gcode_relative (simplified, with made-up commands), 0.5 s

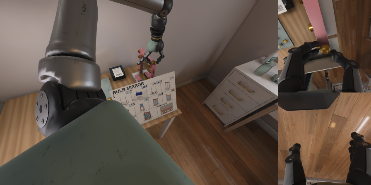R 92 -351 370, 0 -12 -99, 100 4 -1, 126, tips 0 -79 143, 23 77 145, 0 78 144, -23 78 145. L 553 428 1056, 1 0 -100, 78 -62 0, 32, tips 0 26 145, 23 -25 146, 0 -24 146, -23 -99 133. Base. Head 49 53. Camera 102 56 1486, 40 45 -80, 75 -66 0

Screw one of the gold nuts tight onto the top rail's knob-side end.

T2 G91 G1 X6.0 Y-1.6 Z0.2 A0.0 B0.1 C61.1 S30.9
